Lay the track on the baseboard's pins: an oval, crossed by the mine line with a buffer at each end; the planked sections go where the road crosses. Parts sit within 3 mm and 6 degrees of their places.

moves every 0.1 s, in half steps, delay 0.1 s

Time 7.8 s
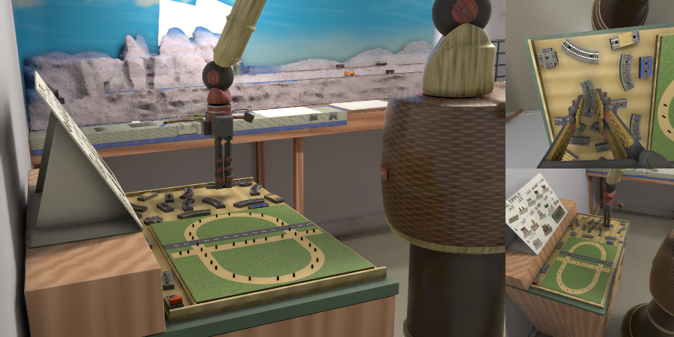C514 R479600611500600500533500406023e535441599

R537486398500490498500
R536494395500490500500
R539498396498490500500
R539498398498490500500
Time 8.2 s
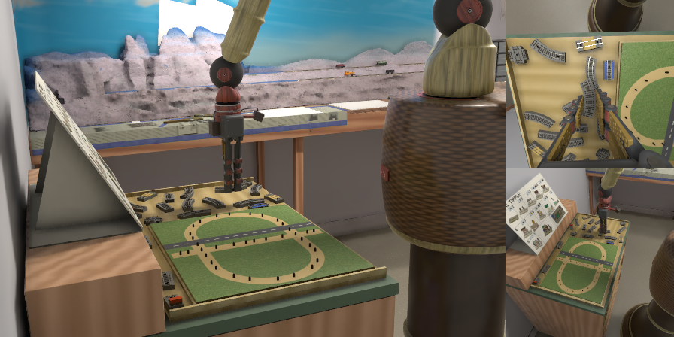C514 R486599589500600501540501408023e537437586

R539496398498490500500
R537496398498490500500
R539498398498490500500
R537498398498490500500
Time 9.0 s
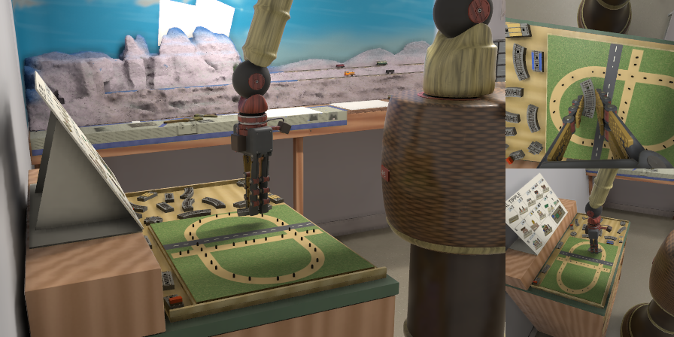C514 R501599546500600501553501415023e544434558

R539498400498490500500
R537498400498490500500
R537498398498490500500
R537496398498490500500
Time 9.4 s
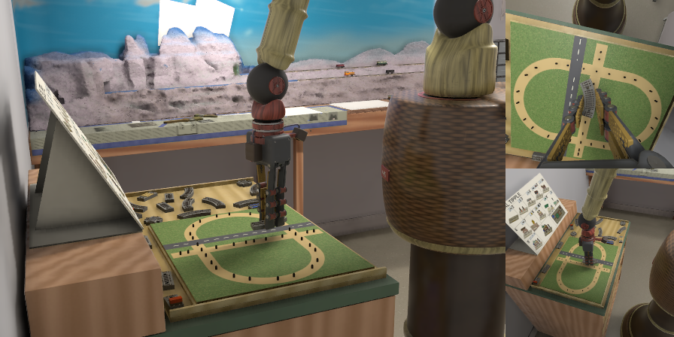C514 R508599527500600501558501419023e548434548

R537496398498490500500
R537496400496490499500
R539498400496490499500
R536498402498490500500
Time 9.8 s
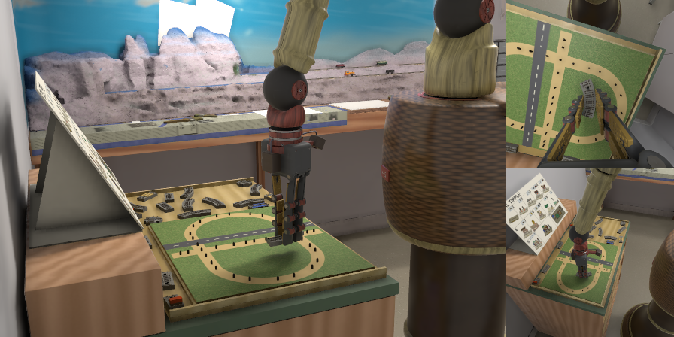C514 R516599505500600501564501423023e554435535

R532500411498492500500
R527506426498494500500
R518512455498496500500
R509512479
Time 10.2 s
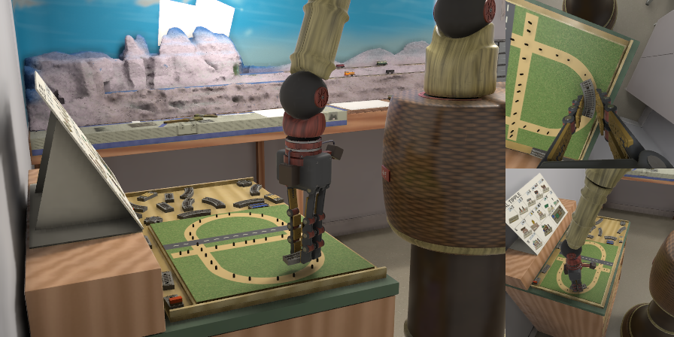C514 R522601487500600501568501427023e560439522

R503506497498498500500
R500500502
hold
hold
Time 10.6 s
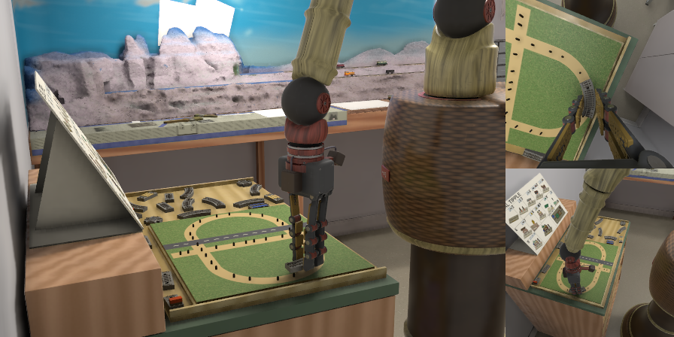C514 R522602486500600500569500428023e559440522

hold
hold
R501496504
hold
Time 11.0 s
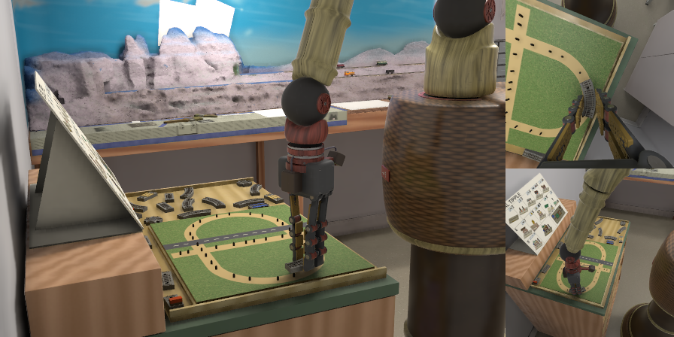C514 R522602486500600500569500428023e559440522

hold
hold
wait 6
R501500504
R501504506
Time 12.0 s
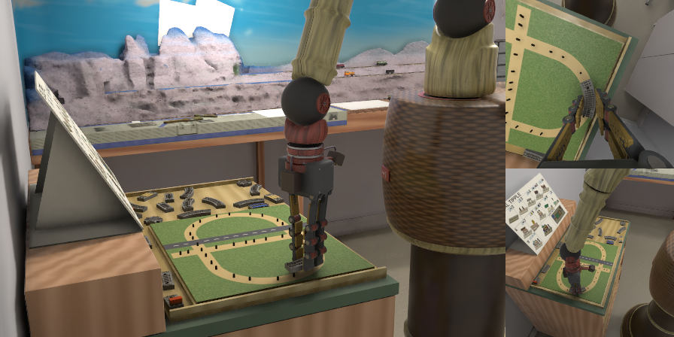C514 R522602487500600500569500428023e559440522

R499506506
R499508504
R502508502
R503508503
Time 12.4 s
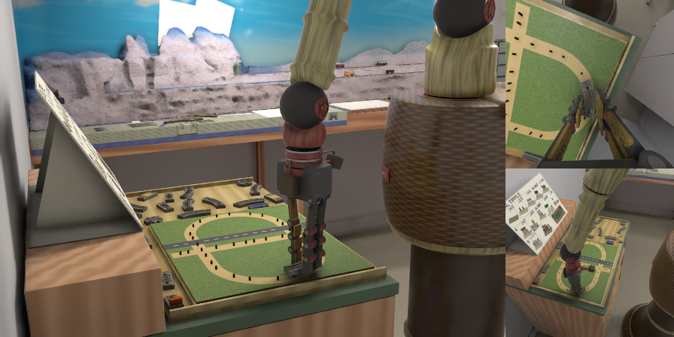C514 R522605487500600500569500428023e558442521

R502508502
R502506502
hold
hold
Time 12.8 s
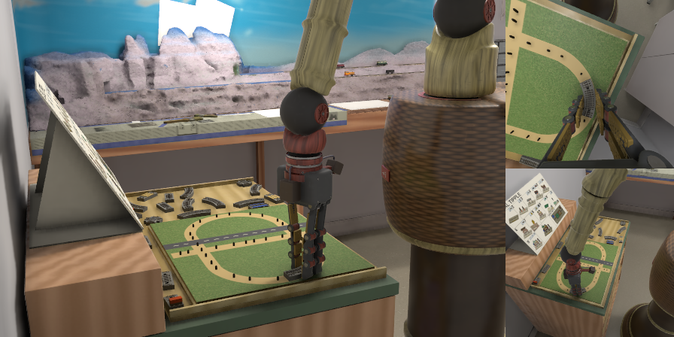C514 R521606487500600500569500428023e557443521

R503496503500500500510
R503496503500500500506
hold
hold
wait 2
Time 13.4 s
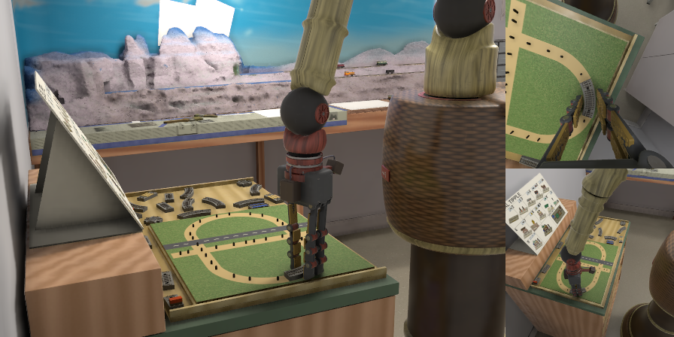C514 R522606487500600500569500428029e557443521

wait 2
R502486502
R499472504
R490458508500502500500
R476454517500504500533
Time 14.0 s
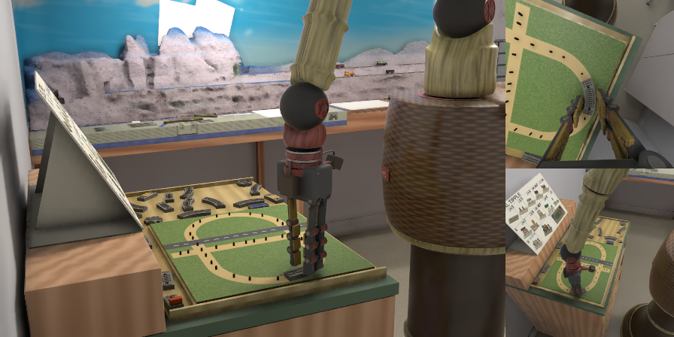C514 R521602488500600500569500427030e558440523

R446468533498508500500
R416486547498512500500
R402498556500514500500
R401498558500514502500
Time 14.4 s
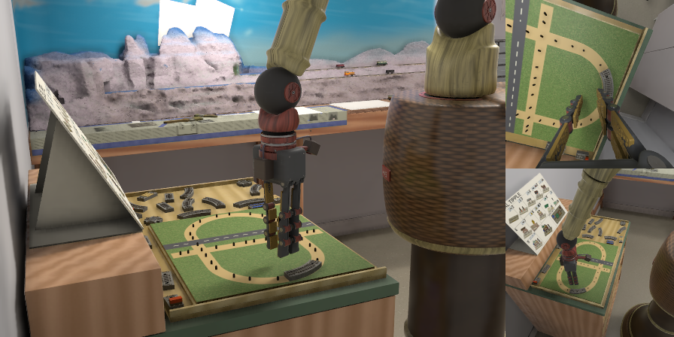C514 R505598496500600499563499422036e551440530

R403496556500514502500
R406494555499514504500
R405494557501514504500
R405496557502514502500
